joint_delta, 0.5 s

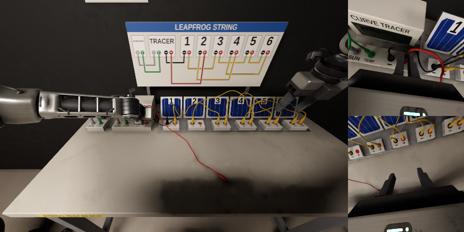R joints 130 69 -118 97 98 -84 25, 468 -389 217, 26 0 -97, 0 -100 0, 59. L joints 95 34 -112 97 44 -57 85, 598 142 78, 70 0 -71, 0 -100 0, 11. Torso joints 430. Base. Head 0 37. Camera 127 0 438, 80 0 -60, 0 -100 0

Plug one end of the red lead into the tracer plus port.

L497502499505488498508490 B500500500
